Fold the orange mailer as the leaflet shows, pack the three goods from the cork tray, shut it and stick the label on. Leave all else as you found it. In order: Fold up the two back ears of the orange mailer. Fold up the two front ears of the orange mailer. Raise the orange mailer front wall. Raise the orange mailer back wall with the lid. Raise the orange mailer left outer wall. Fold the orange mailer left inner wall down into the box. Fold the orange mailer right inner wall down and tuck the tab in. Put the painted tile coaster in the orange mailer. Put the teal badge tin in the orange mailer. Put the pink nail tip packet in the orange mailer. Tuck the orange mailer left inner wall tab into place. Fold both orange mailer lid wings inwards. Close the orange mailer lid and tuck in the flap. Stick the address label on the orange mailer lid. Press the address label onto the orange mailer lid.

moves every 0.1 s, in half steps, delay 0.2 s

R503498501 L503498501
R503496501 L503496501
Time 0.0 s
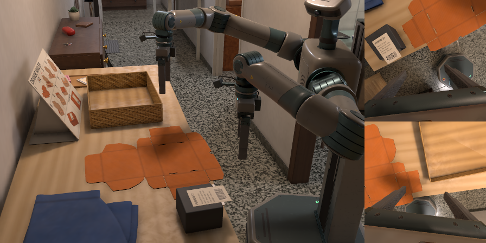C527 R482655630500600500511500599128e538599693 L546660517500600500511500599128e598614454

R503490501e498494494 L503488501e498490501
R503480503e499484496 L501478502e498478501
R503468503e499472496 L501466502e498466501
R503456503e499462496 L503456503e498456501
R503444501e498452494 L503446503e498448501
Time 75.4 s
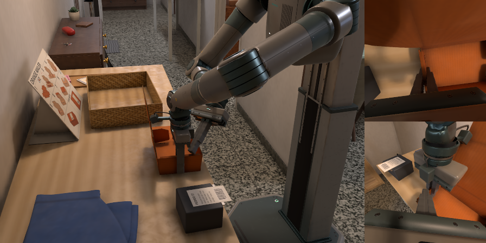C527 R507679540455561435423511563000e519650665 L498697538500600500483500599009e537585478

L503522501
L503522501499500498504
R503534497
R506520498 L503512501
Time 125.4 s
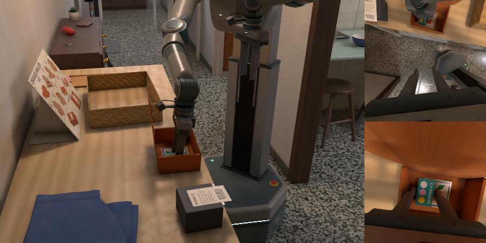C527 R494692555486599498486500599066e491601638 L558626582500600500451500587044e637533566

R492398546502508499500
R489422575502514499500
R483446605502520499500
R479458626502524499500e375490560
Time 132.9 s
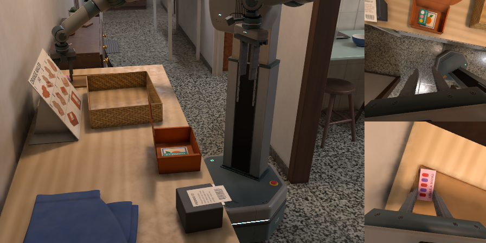C527 R343694752494599513592500538048e416584770 L557626582500600500451500587044e637533566

R521368488499496498500
R538370472499492498500
R563400447499488498500
R586432428500484500500
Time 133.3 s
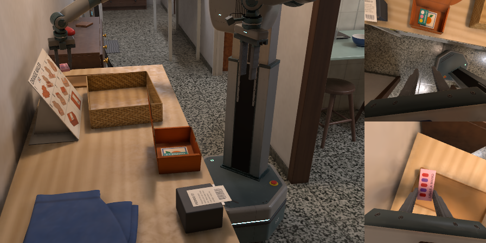C527 R345675750494599513592500540048e419574779 L558626583500600500451500587044e637533566

R603464412500480500500
R612482407499478498500
R615490405499478498500
R615494404499478498500
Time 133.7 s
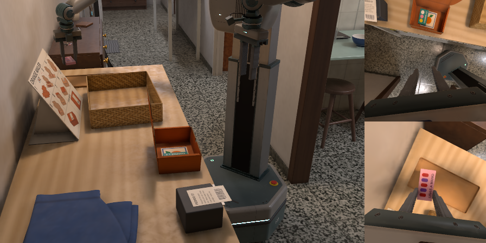C527 R359666737492599513587501549048e421570786 L557626582500600500451500587044e637533566

R615494404499478498500
R615496404499478498500
R617496405499478498500
R615494405499478498500e481512458
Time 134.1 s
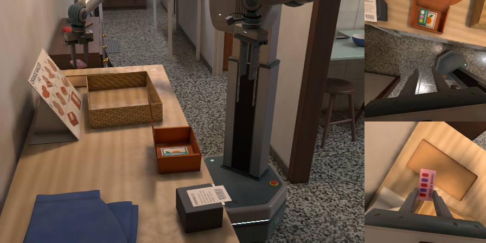C527 R379665720491599511580501560048e421570785 L557626582500600500451500587044e637533566

R615494405499478498500e478510450
R615492404499478498500
R613494404500478500500
R614494406500478500500
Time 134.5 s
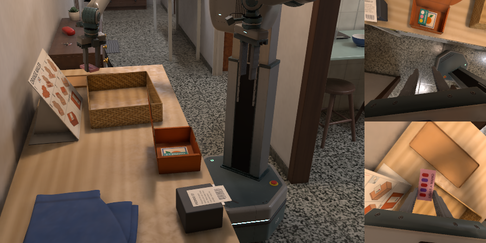C527 R394665706490599510573501569048e418572778 L557626582500600500451500587044e637533566

R614494406500478500500
R614494406499478498500
R614494406499480498500
R613494404499480498500e481526385
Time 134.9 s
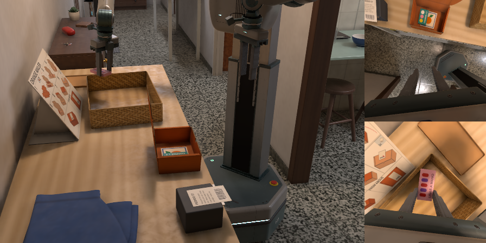C527 R412664690488599509564501577048e414576766 L558626582500600500451500587044e637533566

R613494404500478500500e484526377
R615492404500478500500e489526369
R615494405500478500500e496526364
R614492406500478500500
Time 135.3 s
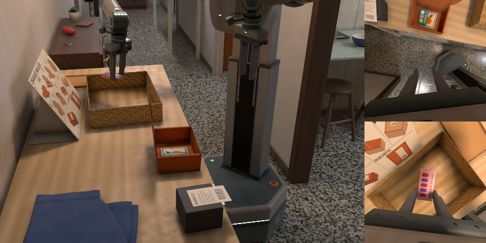C527 R430663673488599507554500584048e411581748 L558626582500600500451500587044e637533566

R614494406499478498500
R614494406499478498500
R614494406499478498500
R614494406500478500500e538520350
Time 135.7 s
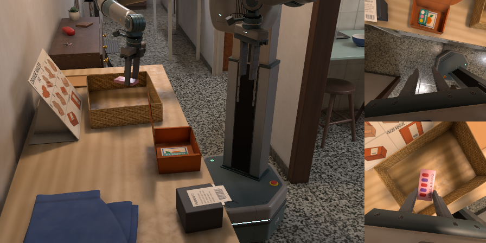C527 R447663657487599506543500590048e411585725 L558626582500600500451500587044e637533566

R614494406500478500500e545514351
R612494407500478500500
R610496403500478500500
R605498401498476501500
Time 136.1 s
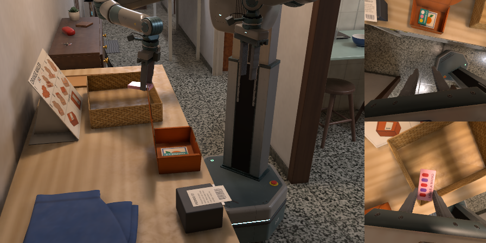C527 R465662642487599505532500595048e417588701 L558626582500600500451500587044e637533566

R598502393497476499500
R589508388497476499500e578508381
R577516379497476499500e581506389
R564522374498474501500e584504396
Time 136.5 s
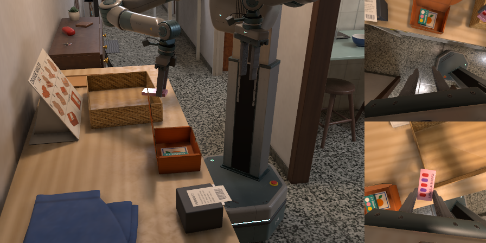C527 R481663624486599503519499598048e428591680 L558626582500600500451500587044e637533566

R551528368498474501500e584506407
R544530367497474499500
R540532366497474499500
R538534367496474500500
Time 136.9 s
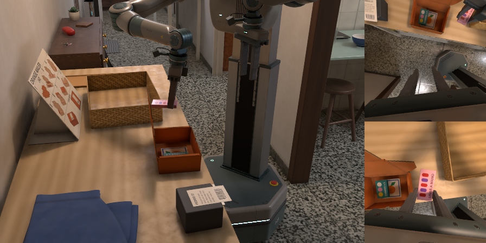C527 R490667602486599502505499600048e442591663 L558626582500600500451500587044e637533566

R537540370496474501500
R532550380496476501500
R523572410496482501500e592530451
R512590444e571542472
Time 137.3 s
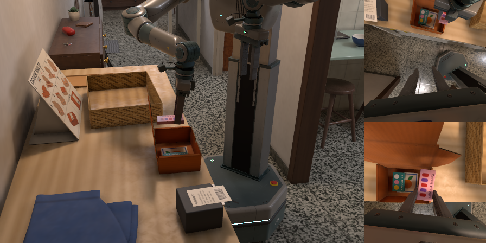C527 R496673581486599500491499600048e457593650 L558626582500600500451500587044e637533566

R504596477496494500500e548548490
R500588494
R496570501
R497552503
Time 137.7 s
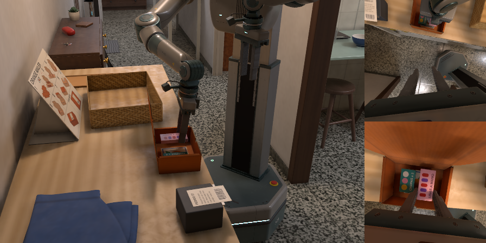C527 R498688573486599498486500599048e467600647 L558626582500600500451500587044e637533566

R500530504500500500500
R499514503
hold
hold
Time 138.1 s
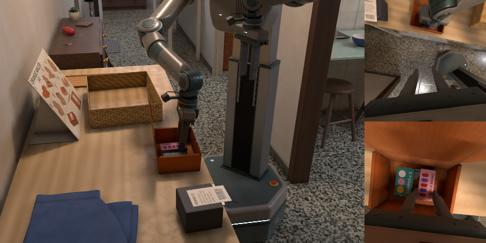C527 R498695573486599498486500599048e469604648 L558626582500600500451500587044e637533566

hold
R500500504500500500512
hold
hold
hold
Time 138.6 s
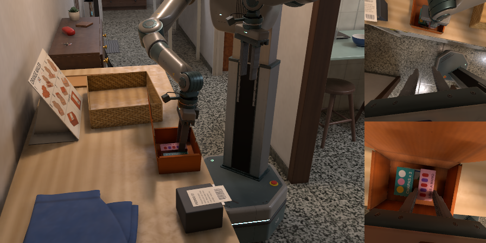C527 R498695573486599498486500599060e469604648 L558626582500600500451500587044e637533566

R499484503 L499498503500502500500
R499460503 L499498503501506502500
R499428503 L500500500501512504500
R501396502e475444491 L499500498502518506500
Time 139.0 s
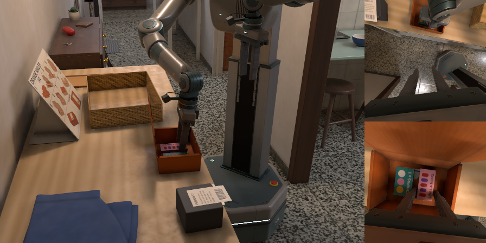C527 R498693573486599498486500599060e468603648 L558626582499600500452500588044e637533566

R501378502500492500500e470432490 L499500498502524506500
R501374502498480501500e466426494 L499500496503528507500
R498380501498466501497 L499500496503530507500
R500390500496458501500 L499500496504530509500
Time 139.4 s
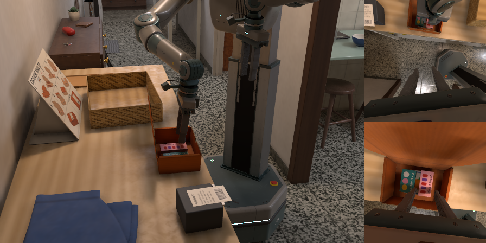C527 R498676573486599497482501598060e463593647 L558627581496600502463497593044e640535566

R500398500496454501497 L499502496504530509500
R500402500496452501500 L500502496504530509500
R502402499496450501496 L498500494504530509500
R500404500494450502500e474440506 L496500495504532509500
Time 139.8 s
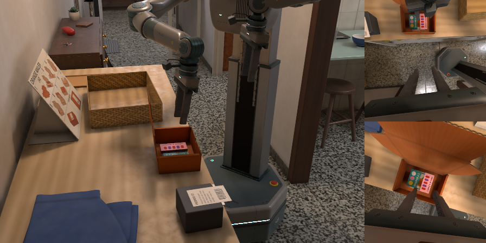C527 R498661573486599491462503592055e457583648 L558627580493600505477494597044e644538566

R502404499494452502496e475436508 L489500494506532509500
R502404499494452502500 L479500491503532507500
R500406500494452502496 L464498484503530507500e472504489
R498410501496452501500 L447498480503530507500e457500484
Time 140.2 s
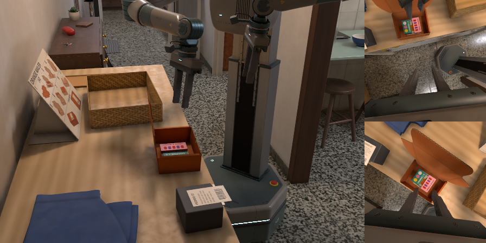C527 R498644572488598484435505576047e452573650 L556628579489599510498490599044e646541566

R491420499496452501496 L431498473504530509500e439502481
R480436497496452501500 L420498471504528509500
R470456495494450502496 L415496469504528509500
R459474494494450502500 L411496470503526507500
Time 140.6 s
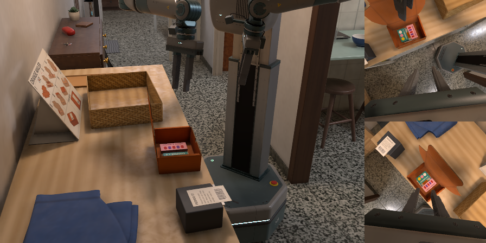C527 R497632572492598480419505558039e448565652 L548628575487598514513488598044e638541564

R452488493494450502496 L411496470503526507497
R448494493494452502500 L411498470503526507500
R448496493494452500497 L412498468503526507500e413516487
R448496493494452500500 L412496468504526509500e412516489
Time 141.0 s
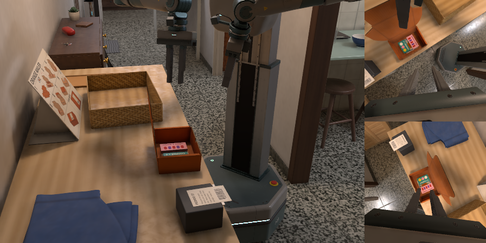C527 R491627570497597475406505533031e443565657 L534627570485597518528486595041e625543561

R448496493494452500496 L412496468502526510500
R446496493494452502500 L411496470502526510500
R446496493494452502496 L411496470501526508500
R448498493494450502500 L413496470501526508500
